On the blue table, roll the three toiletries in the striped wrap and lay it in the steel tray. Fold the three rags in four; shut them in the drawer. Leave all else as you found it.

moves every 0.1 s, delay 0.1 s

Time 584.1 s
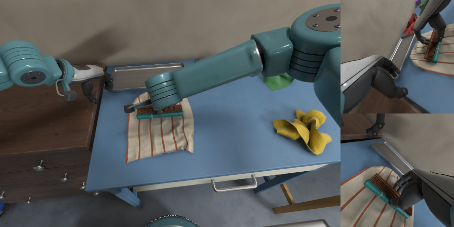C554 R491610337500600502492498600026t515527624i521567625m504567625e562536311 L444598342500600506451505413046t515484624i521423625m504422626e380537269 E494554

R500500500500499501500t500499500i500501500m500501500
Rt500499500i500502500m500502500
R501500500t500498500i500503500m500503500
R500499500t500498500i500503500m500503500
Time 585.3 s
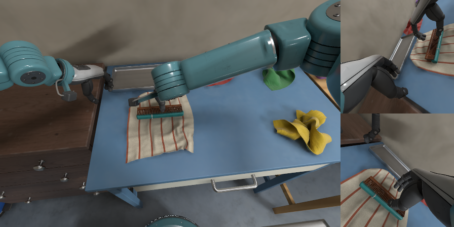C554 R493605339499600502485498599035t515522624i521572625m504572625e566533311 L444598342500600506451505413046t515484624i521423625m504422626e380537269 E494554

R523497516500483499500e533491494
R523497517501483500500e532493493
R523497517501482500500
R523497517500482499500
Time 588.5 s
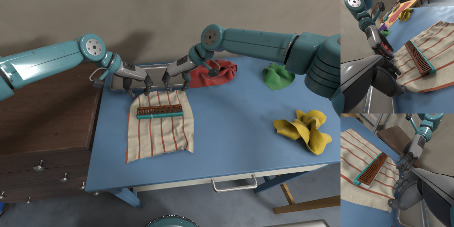C554 R507610360500600502401500512034t515522624i521571625m504571625e578545308 L472610354500600501405500470033t515478625i521429625m504429626e408548291 E494554

R500508500 L500508501
R500510500 L500510501
R501510501500499500500 L500509501
R501508501 L500508501
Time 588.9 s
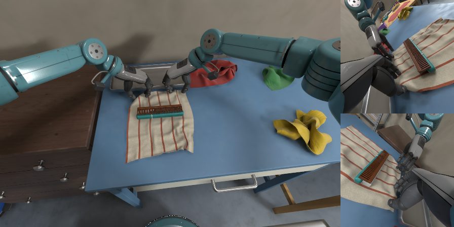C554 R507613360500600502401500511034t515522624i521571625m504571625e577547308 L472613354500600501405500470033t515478625i521429625m504429626e409550291 E494554

R500507500 L500507500
R499506500 L500506500
R500504500 L500504500
R500503500 L500503500
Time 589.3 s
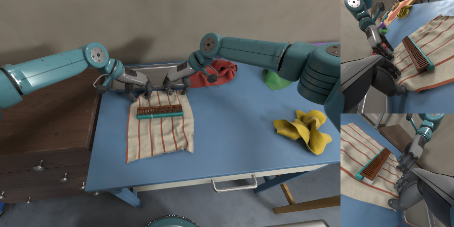C554 R507616360500600502401500511034t515522624i521571625m504571625e576549308 L472616354500600501405500470033t515478625i521429625m504429626e409552291 E494554

Re499497501 L500503500
Lm501499500
Li500499500
hold
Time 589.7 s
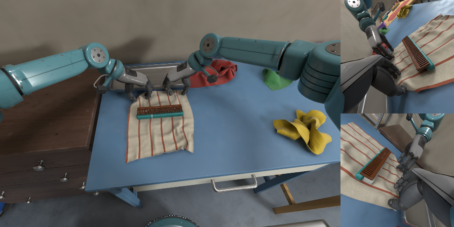C554 R507616361500600502401500511034t515522624i521571625m504571625e576548309 L472616354500600501405500470033t515478625i521429625m505429625e410552292 E494554

Rt500502500i500498500m500497500 Lt500496500i500502500m500503500
R500503500t500505500i500496500m500495500 Lt500494500i500504500m500505500
R499503500m500495500 L501503500i500504500
R498504500t500505500i500496500m500495500 L502503500t500493499i500504500m500505500
Rt500505500i500496500m500495500 Lt500493499i500504500m500505500
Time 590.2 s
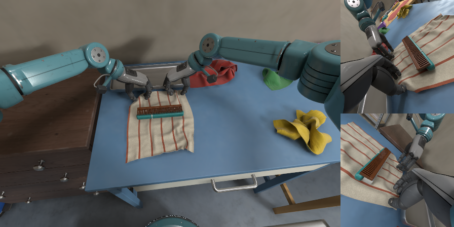C554 R507616361500600502401500511027t515525624i521568625m504567625e576548309 L472616354499600501405500470027t515476625i521433625m505434625e410552292 E494554

R499505500t500505500i500496500m500495500 L502503501t500493499i500504500m499505500
R498505500t500506500i500496500m500495500 L502503501t500495500i500504500m500505500
R498504500t500507500i500496501m500495500 Li500504500m500505500
R498504500t500507499i500496500m500495500 L501504500t500496500i500504500m500505500
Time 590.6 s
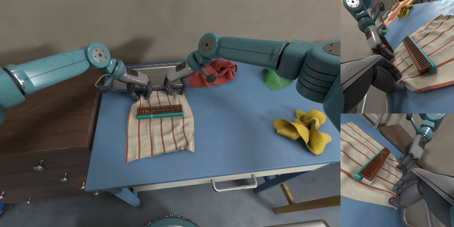C554 R506616361500600502401500511019t514527625i521563625m504561626e575548309 L473616355500600501405500470015t515469624i521438625m504440625e410552292 E494554

R498504500t501508499i500495500m500494500 Lt500495500i500505500m500506500
R498504500t501507500i500494500m500494500 L501504500t500494500i500505500m500506500
R499504500i500495500m500494500 Lt500494499i500505500m500506499
R500504500t500505500i500494500m500494500 L500504500t500493499i500505500m500500499
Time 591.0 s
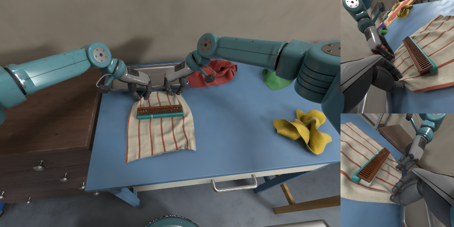C554 R505616361500600502401500511005t515536625i521557626m504555626e574548309 L473616355500600501405500470006t515465625i521443625m504445626e411552292 E494554

R500505500t500506499i500493499m500493499 Li500505500
R501505500t500507499i500494499m500499499 Lt500496500i500505500
Rt500506500i500494499 Lt500496500i500506499
Rt500504499i500497499m501497499 Lt500495500i500507498
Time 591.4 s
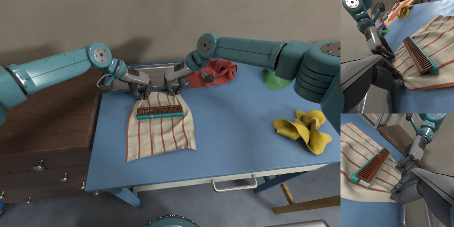C554 R505616361500600502401499511000t515539625i521552626m504551626e574548309 L474616355500600501405500470001t515461625i521447626m504443625e411552292 E494554

Rt501509496i499493497m501493498 Lt500494500i500503499
Rt501514494i498490496m501491497 Lt501494498i499507498m500502499
Rt502517494i499490496 Lt502489495i498511496m500505498
Lt502485494i498514495m500507498
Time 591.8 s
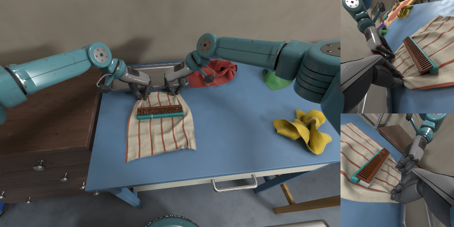C554 R505616361500600502401499511000t514538625i521549625m504549626e574548309 L474616355500600501405500470000t514460625i522447626m504443626e411552292 E494554

hold
Rm500493497
hold
hold
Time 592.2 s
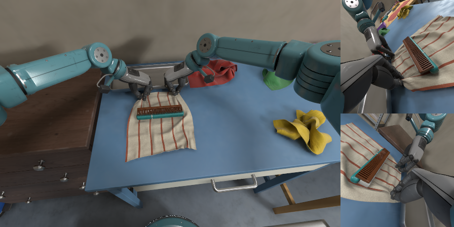C554 R505616361499600502401499510000t514540625i521544623m504549626e574548309 L474616355500600501405500470000t512459625i522451625m504445626e411552292 E494554

hold
R502503500 L498503500
R503501500 L498501500501500500500
R503498499501501500500 L497499499
R503496498 L497496498502499500500
R503494498501501501500t504516495 L498494498502499500500
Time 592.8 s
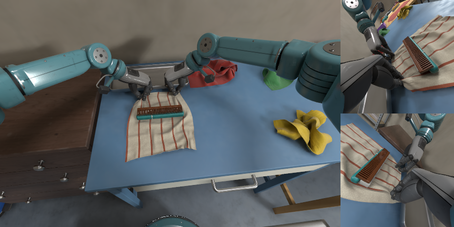C554 R505615360499600503401499511000t513541625i521544623m503549626e575548309 L474616354500600502405501470000t512459624i522451625m504444626e410552292 E494554

R501493498501500501500 L499493498502500500500t504485495
R500494499501500501500 L500495499
R501495499501500500500 L500497499501500500500
R501498499501500500500 L500498500
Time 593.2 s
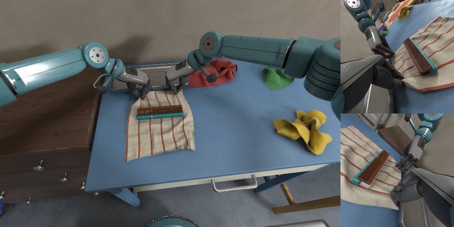C554 R506613359498600504401498511000t512542625i522545624m504546625e578546308 L473613354500600505405502470000t512459624i522451625m504446625e408551291 E494554

R500500500t503502500i500506502m500504500
hold
hold
hold
